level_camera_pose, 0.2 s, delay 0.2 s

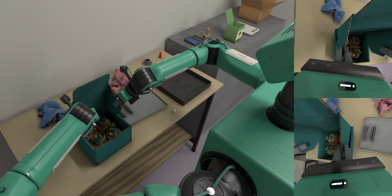R -101 678 700, -54 82 19, 53 16 83, 12. L -226 679 576, -21 81 55, 82 -16 55, 8. Base. Camera 906, 3 68 74, 100 -4 0
R475670425446582519553516583012 L444670394479581555582484555008 B500500500

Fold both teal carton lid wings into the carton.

R477675423443580517552520583009 L447675392482580558583480553006
